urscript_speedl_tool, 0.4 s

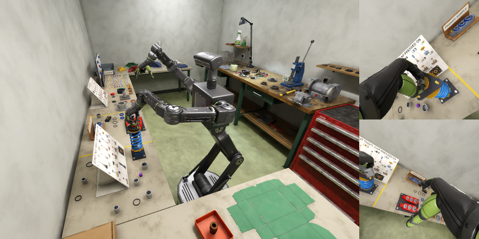R -268 405 1301, 0 100 0, -99 0 -15, 96, tips 15 -13 123, 24 106 124, 6 106 125, -10 41 66, -22 39 60. L -326 631 1028, 0 100 -1, 97 0 23, 15, tips 15 -30 124, 24 -58 125, 6 -62 126, -10 -40 65, -21 -39 58. Base. Camera 929, 0 51 86, 100 0 0

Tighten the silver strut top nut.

speedl(in_tool([0.000, 0.000, 0.000, 0.00, 0.00, 0.00]), a=5) # right
rq_move(0) # right
set_thumb([0.000, 0.000, 0.000]) # right
set_index([0.000, 0.000, 0.000]) # right
set_middle([0.000, 0.000, 0.000]) # right
set_ring([0.000, 0.000, 0.000]) # right
set_little([0.000, 0.000, 0.000]) # right
speedl(in_tool([0.000, 0.001, 0.001, 0.00, -0.01, 0.19]), a=5) # left
rq_move(254) # left
set_thumb([0.004, -0.018, -0.010]) # left
set_index([-0.003, 0.010, -0.003]) # left
set_middle([0.001, 0.012, -0.008]) # left
set_ring([0.000, 0.000, -0.006]) # left
set_little([0.002, 0.000, -0.004]) # left
set_base([0.000, 0.000, 0.000])
